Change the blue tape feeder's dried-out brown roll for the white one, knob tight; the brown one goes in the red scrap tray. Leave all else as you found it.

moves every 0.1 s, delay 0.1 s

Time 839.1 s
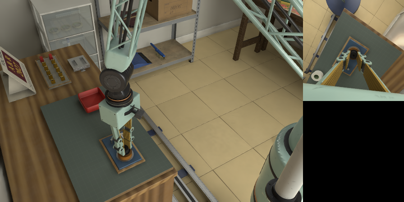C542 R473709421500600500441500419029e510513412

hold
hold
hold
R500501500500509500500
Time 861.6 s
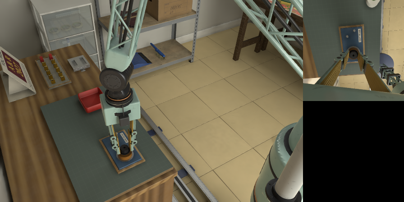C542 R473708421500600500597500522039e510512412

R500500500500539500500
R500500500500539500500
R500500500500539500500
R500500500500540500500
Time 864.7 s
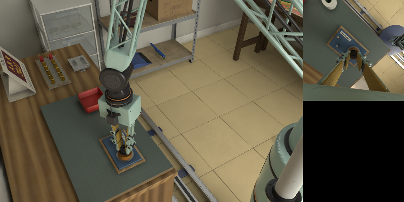C542 R473708421500600500593500463029e510512412

R500500500500460500500
R500500500500460500500
R500500500500460500500
R500500500500460500500
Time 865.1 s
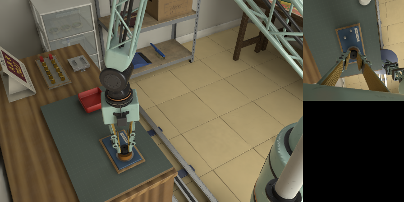C542 R473708421500600500597500523029e510512412

R500500500500460500500
R500500500500460500500
R500500500500459500500
R500500500500460500500
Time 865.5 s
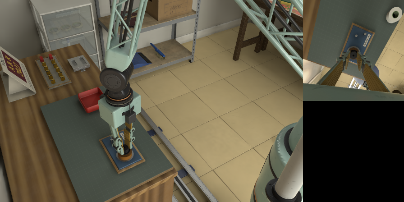C542 R473708421500600500566500575029e510512412

R500500500500460500500
R500500500500460500500
R500500500500460500500
R500500500500459500500
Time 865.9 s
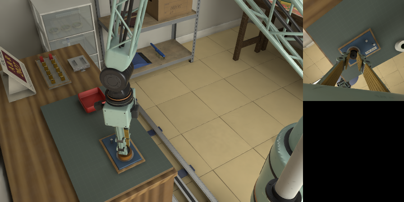C542 R473708421500600500510500599029e510512412

R500500500500460500500
R500500500500460500500
R500500500500460500500
R500500500500460500500
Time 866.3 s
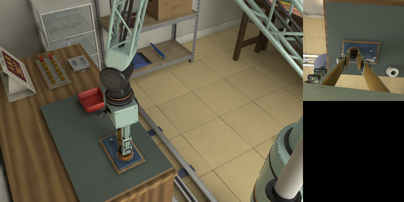C542 R473708421500600500451500587029e510512412

R500500500500460500500
R500500500501459500500
R500499501500469500500
R500497500500486500500
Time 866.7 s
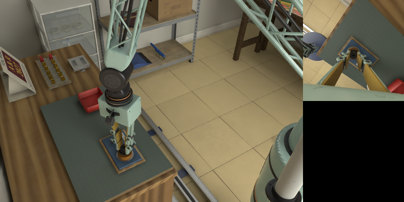C542 R473708421500600500409500542029e510512412

R500497500500497500500
hold
hold
hold
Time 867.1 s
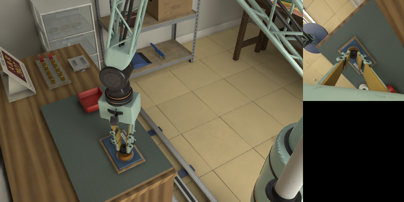C542 R473707421500600500405500530029e511511412

R500492500
R498485499
R491481494
R480483488
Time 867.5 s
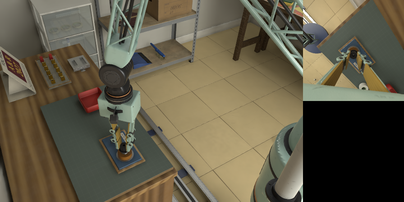C542 R473704421500600500405500530029e513509411

R468490481
R460497476
R457506474
R461514476
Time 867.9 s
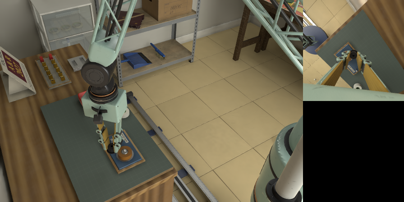C542 R460699414501600500405501530029e512509404

R474527484
R487537492
R496535497
R499526499
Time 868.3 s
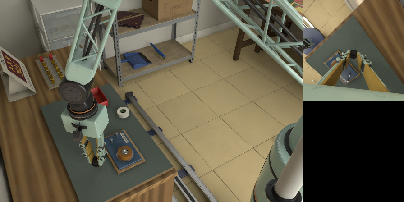C542 R448709407502600501405502530029e500520400

R501516500
R501510500
R500504500
hold
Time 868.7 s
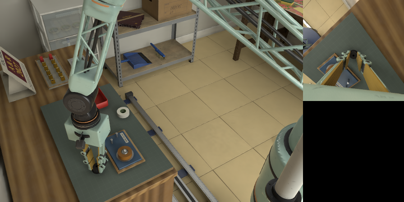C542 R447718406500600500405500530029e496526401

hold
R501501500
R501501500500500500540
R501501500500500500540
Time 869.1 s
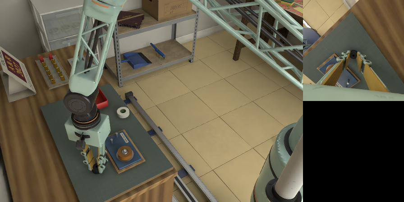C542 R447718407500600500405500530029e496526401

R500501500500500500540
R500501500500500500540
R500500500500500500533
R500500500
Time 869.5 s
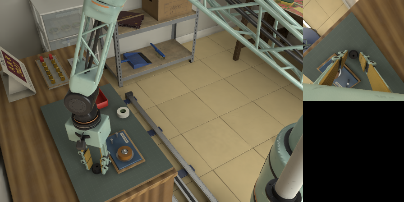C542 R447718407500600500405500530059e496526401

hold
hold
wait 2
R500492500
R500482501
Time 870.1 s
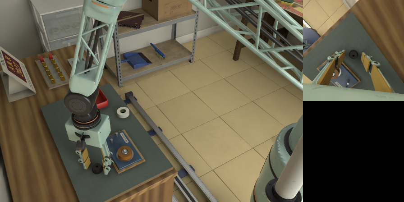C542 R447718407500600500405500530071e496526401

R502470501500502500500
R506466503500503499500
R517471510500504499500
R528482518500506499500
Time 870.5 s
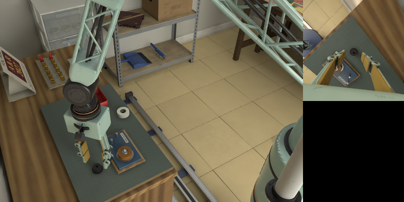C542 R448707407499600500405499533071e503518400

R538493524500507499500
R542499525500506499500
R539506523500506499500
R531512519500505499500
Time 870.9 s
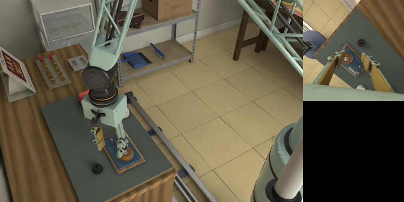C542 R464702416499600500409499541071e511510407

R518520511500504498500
R507524504501503498500
R501521500
R501515500
